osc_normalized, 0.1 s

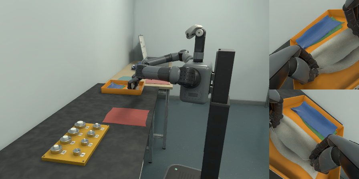R 621 -360 38, -15 2 -99, 94 30 -14, 0, tips 17 45 121, 24 55 124, 6 57 124, -13 51 120. L 589 -193 28, 2 -8 -100, -99 -16 0, 0, tips 18 -45 121, 25 -58 125, 6 -54 123, -13 -51 121. Base. Camera -72 1352 523, 37 -89 -28, -92 -39 2

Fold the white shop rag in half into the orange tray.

[-0.014, -0.001, -0.016, -0.009, 0.026, 0.000, 1.00, 0.000, 0.000, 0.000, 0.000, 0.000, 0.000, 0.000, 0.000, 0.000, 0.000, 0.000, 0.000, -0.003, 0.002, 0.000, 0.000, 0.000, 0.000, 1.00, 0.000, 0.000, 0.000, 0.000, 0.000, 0.000, 0.000, 0.000, 0.000, 0.000, 0.000, 0.000, 0.000, 0.000, 0.000]
